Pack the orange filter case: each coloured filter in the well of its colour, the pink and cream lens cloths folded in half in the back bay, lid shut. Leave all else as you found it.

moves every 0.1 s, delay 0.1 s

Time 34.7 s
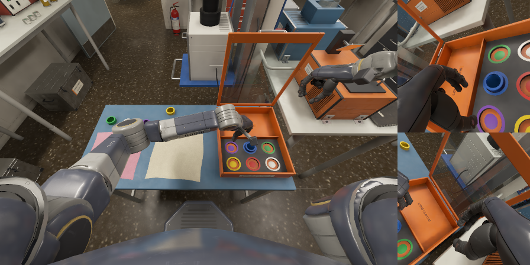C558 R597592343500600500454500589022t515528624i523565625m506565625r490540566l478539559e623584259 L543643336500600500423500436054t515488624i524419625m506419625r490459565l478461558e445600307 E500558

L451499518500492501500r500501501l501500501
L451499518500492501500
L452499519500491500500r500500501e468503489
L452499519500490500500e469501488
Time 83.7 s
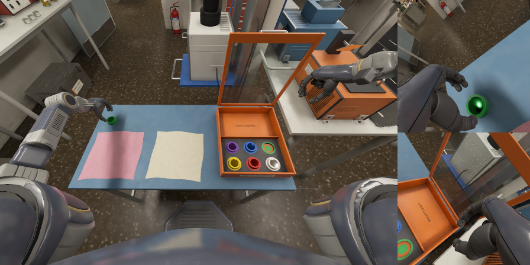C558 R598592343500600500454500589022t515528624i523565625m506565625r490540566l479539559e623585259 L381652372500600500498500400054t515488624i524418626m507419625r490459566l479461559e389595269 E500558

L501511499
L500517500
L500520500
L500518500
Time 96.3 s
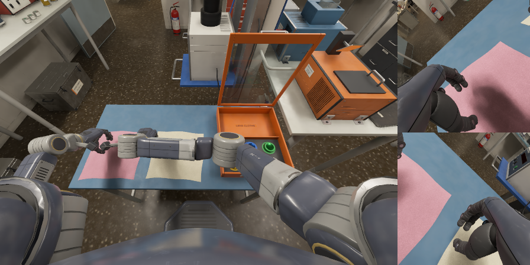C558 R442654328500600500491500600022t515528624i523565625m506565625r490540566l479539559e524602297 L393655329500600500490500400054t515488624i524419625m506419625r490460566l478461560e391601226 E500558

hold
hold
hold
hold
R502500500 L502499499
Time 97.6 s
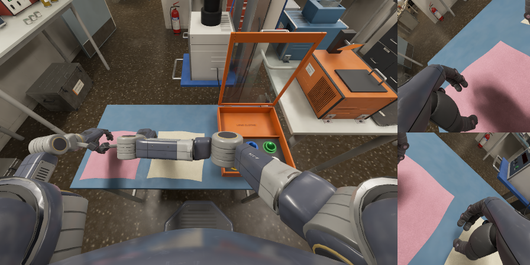C558 R441655328499600500492500600022t515528624i523565625m506565625r490540566l479539559e521601297 L392654328500600499490499400054t515488624i524419625m506419625r490460566l478461560e389601225 E500558

R496500498500500499500 B492538498
B494532498
B496519499
hold
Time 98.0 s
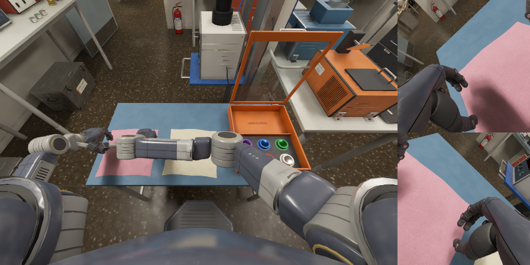C558 R444655328501600500492500600022t515528624i523565625m506565625r490540566l479539559e527601298 L395655329501600500490500400054t515488624i524419625m506419625r490460566l478461560e394601226 E500558

hold
hold
hold
hold
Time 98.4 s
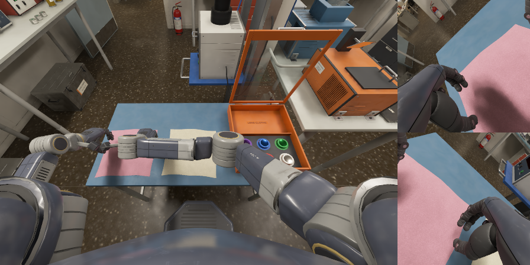C558 R442655328500600500492500600022t515528624i523565625m506565625r490540566l479539559e523602298 L393654329500600499490499401054t515488624i524419625m506419625r490460566l478461560e390601225 E500558

hold
hold
hold
hold
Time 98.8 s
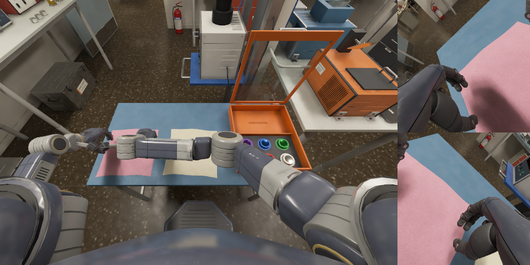C558 R442655328500600500492500600022t515528624i523565625m506565625r490540566l479539559e524601298 L394655329500600500490500400054t515488624i524419625m506419625r490460566l478461560e392601226 E500558

hold
Lt500500501i500499501m500501500
Lt500506501i498493501m499512495
Lt500514501i495485501m499529479
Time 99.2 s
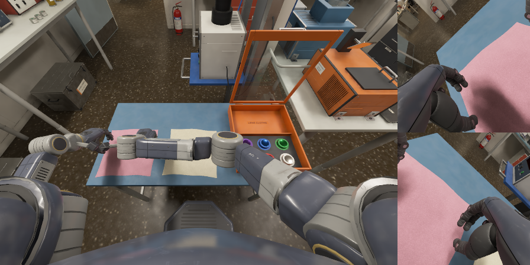C558 R442655328500600500492500600022t515528624i523565625m506565625r490540566l479539559e524601298 L394655329500600500490500400055t515490625i523416626m506422624r490460566l478461560e391601226 E500558

Lt500520499i494480498m499534461
Lt500518498i494484497m500523458
Lm501508473
Lm501503491
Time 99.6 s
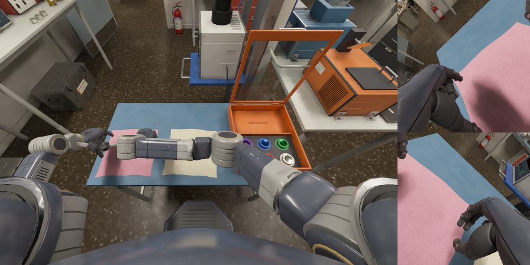C558 R442655328500600500492500600022t515528624i523565625m506565625r490540566l479539559e524601298 L394655329500600500490500400071t515511623i516395624m506456578r490460566l478461560e391601226 E500558

Lm500500496
Lm500500497
Rt499499500i500502501
Rt499491502i499512503m499493496
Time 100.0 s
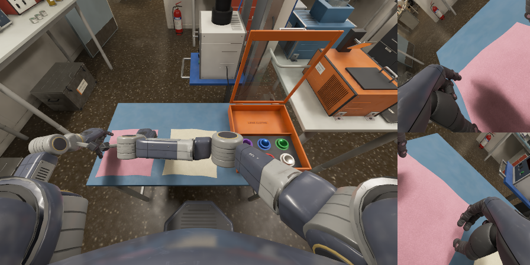C558 R442655328500600500492500600023t515528624i523566625m506565625r490540566l479539559e524601298 L394655329500600500490500400072t515512623i516394624m506457574r490460566l478461560e391601226 E500558

Rt499477502i497525502m499480476
Rt500469500i493533498m500478459
Rt501470497i494527496m501488462
Rt501481496i495515496m501500476
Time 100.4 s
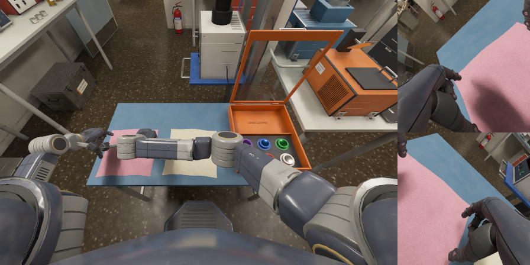C558 R442655328500600500492500600059t515497625i517600626m506542586r490540566l479539559e524601298 L394655329500600500490500400072t515512623i516394624m506457574r490460566l478461560e391601226 E500558

Rm500501489
hold
hold
Rm500500499
Rt500510502i500497501 Lt500496501i499504501
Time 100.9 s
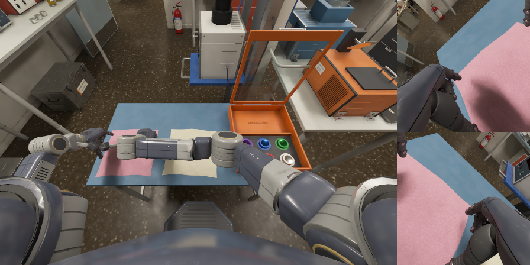C558 R442655328500600500492500600069t515488623i515601625m506543575r490540566l479539559e524601298 L394655329500600500490500400072t515512623i516394624m506457574r490460566l478461560e391601226 E500558

R501501499t500518502i500489501 L500501499t500488502i499512502
R500504499t500517501i500490500 L500504499t500489501i500511501
R500506499t500512500i500492499 L501506499t500488500i500513500
R501507499t500505500i500493499 L501507498t500490500i500511500
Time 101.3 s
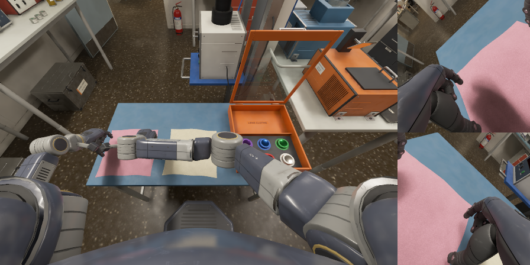C558 R442656328500600500492500600046t515505625i515590626m506544574r490540566l479539559e524602297 L393656329500600500490500400054t515501625i515406625m506457574r490460566l478461560e392601226 E500558

R501508499t500507500i500496500 L501508498t500496500i500505500
R500509499t500515499i500488500m500500497r500500498l500500498 L500508498500499500500t500495500i500503500
R500508499t500502500i500497500m501500500r500500501l500499500 L500508499t500493500i501507500m500500499r500500499l501500499
R500508499t500495500i500501500m500500501r500500501l500500501 L500508499t500498500i500502500m500500501r500500501l501500500
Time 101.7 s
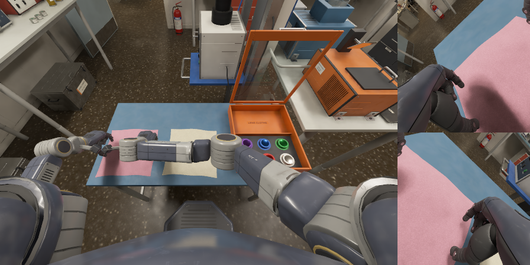C558 R442660328500600500492500600029t515518624i515580626m506544573r490540565l479539558e523603296 L393660328500600499491499400040t515491625i515416625m506457574r490460566l479461559e393603225 E500558

R500508499 L501508498t500494500i500507500m500500499r500500499
R500508499 L501508498t500501500i500497500m500500501r500500501
R501507499 L501507499i500497500
R501506499 L501506499
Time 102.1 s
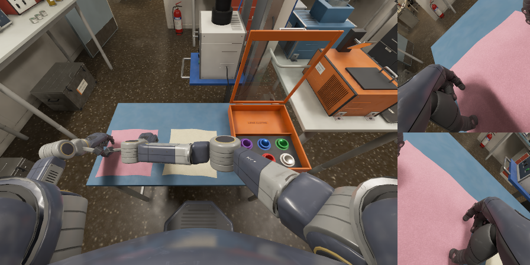C558 R442664328500600500492500600039t515510624i515584626m506544574r490540566l479539560e523604295 L393664328500600499491499400038t515490625i515417625m506457574r490460566l479461560e394605226 E500558

R501504499 L501504499
hold
Li500498500
hold
Rt500505500i500496500 Lt500497500i500504500
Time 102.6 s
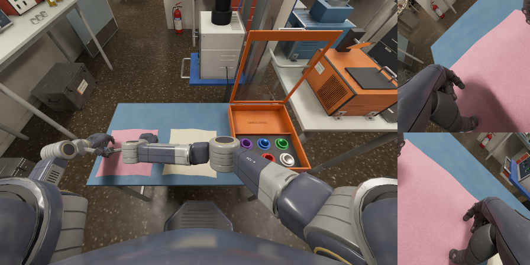C558 R441664329500600500492500600039t514510624i514584625m506544574r490540566l479539560e522604295 L393664329500600500491500400038t515490625i515418625m506457575r490460567l479461560e394605226 E500558

Lt500496500i500505500
hold
Ri500495500 Li500505500
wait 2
Rt501500500 Lt500497500i500504500m500500499r500500499
Lt501490499i501510499m500500497r500500497l500500498
Ri501495500 Lt501483498i502517498
Lt501481498i502519498m500500497r500500497l500500497
Lt501481498i501517498m500500497r500500497
Rt500501500i500499500 Lt501481498i501512498m500500497r500500497l501499498
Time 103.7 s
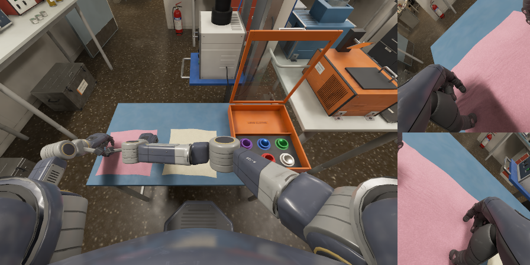C558 R441664329500600500492500600039t515509624i515582625m506544574r490540566l479539560e522604295 L393664328500600499491499400023t515483624i516434624m506457571r490460563l479461557e394605226 E500558

Rt501507500i501494500m500500499r500500499l500500499 Lt501481497i501508498m500500497r500500497l501499498
Rt501514499i501487499m500500497r500500497l500500497 Lt501481496i501507498m500500497r500500497l500499498
Rt501519499i502481498l501500497 Lt501483497i500506499m500500497l500500498
Rt501519498i502482497m500500497r500500497 Lt501488497i500505499m500500497r500499497l500500498
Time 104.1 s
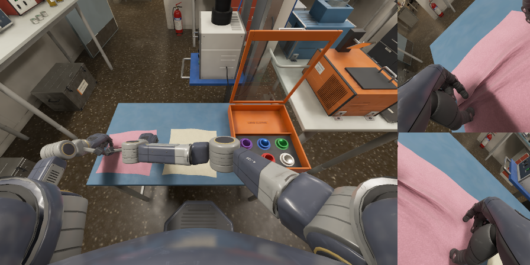C558 R441664329500600500492500600031t515515624i515577625m506544572r490540564l478539558e522604295 L393665328500600499491499400004t515470622i517445621m506457567r490460560l479459554e394605227 E500558

Rt501518497i501485497m500500497r500500497l501501497 L501501501t501490498i500505499m500500497l500499498
Rt502518497i501491498m500500497 Lt501492498i501505499m500499498l500499498
Rt501515497i500492499m500500497r500500497l500500498 Lt501492498i501505499r500499499
Rt501512498i500494499m500500497r500500497l500500498 Li501505499m500498499
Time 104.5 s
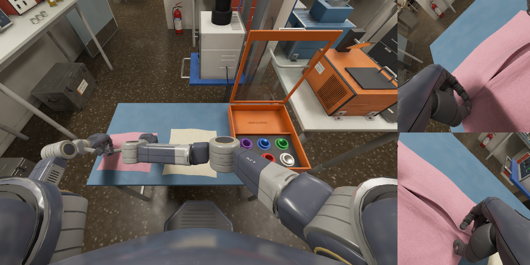C558 R441665328500600499491500600006t516530622i517559622m506543569r490540561l479540555e522604295 L393665328500600499491499400000t516463622i517448622m506456563r490459557l478459552e394605227 E500558

Rt501509498i501494499m500500497 Lt501491497i501506498r499499499
Rt501508499i501494499m500500497r500501497l500501498 Lt501490497i501507498r499499499
Ri501495499l500501498
Rt500508498i500493498m500501498 Lt501489497r500499499
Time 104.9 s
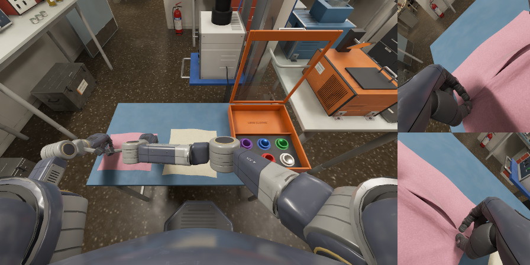C558 R441665329500600500492500600000t516538622i517554622m506543565r490541558l478540552e522604295 L393665328500600499491499400000t516463622i518449622m506455562r490458556l478459551e394605226 E500558

Rt501509498i501492498r500501499l500501499 Li501508497
R501500500m500501499 L501500500t501488497
R501498500500499500500t501510497i502491497r500501499 L501499500
R500497500500498500500t500511496i501490496r499501499 L502498500500501500500t500487496i501509496
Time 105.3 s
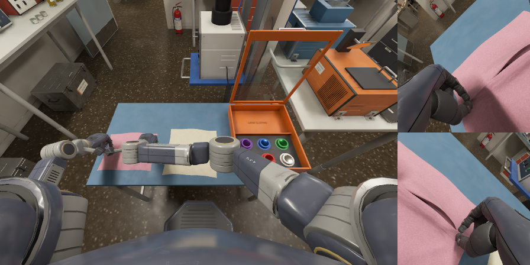C558 R441664329500600500491500600000t516539622i517553623m506545563r490542556l478542551e522604295 L393665328500600499491499400000t516462623i517448623m506455562r490457556l478459551e394605226 E500558

R499495499500497500500t501511496 L503495499501503500500
R498491498500495500500 L504490499501505500500
R499486498500494500500r500501500 L504485499500506500500i502510496
R499482499500493500500 L504482499500507501500
